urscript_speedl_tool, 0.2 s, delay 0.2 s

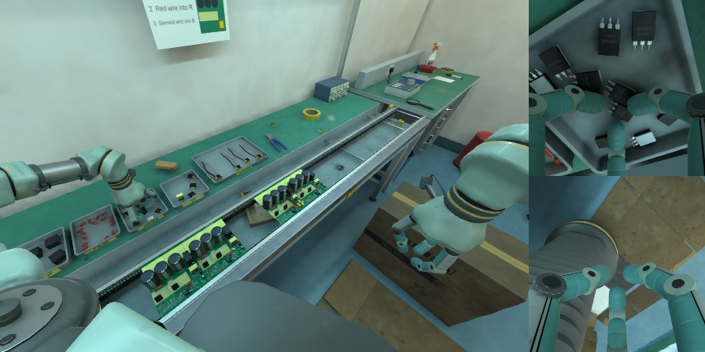R 308 391 188, 0 100 0, 79 0 -61, 17, tips 0 -17 146, 14 8 147, -14 8 147. L -436 595 433, 0 100 1, 69 -1 72, 25, tips 0 20 131, 18 -10 133, -18 -11 133. Base. Head 22 42. Camera 671, 0 69 73, 100 -1 0

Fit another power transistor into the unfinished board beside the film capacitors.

speedl(in_tool([0.000, 0.000, 0.000, 0.00, 0.00, 0.00]), a=5) # right
rq_move(224) # right
set_thumb([0.000, 0.000, 0.000]) # right
set_index([0.000, 0.000, 0.000]) # right
set_middle([0.000, 0.000, 0.000]) # right
speedl(in_tool([-0.003, -0.001, 0.000, 0.01, -0.01, -0.38]), a=5) # left
rq_move(204) # left
set_thumb([0.000, 0.005, 0.000]) # left
set_index([0.000, 0.000, 0.000]) # left
set_middle([0.000, 0.000, 0.000]) # left
set_base([0.000, 0.000, 0.00])
set_head([0.00, 0.00])
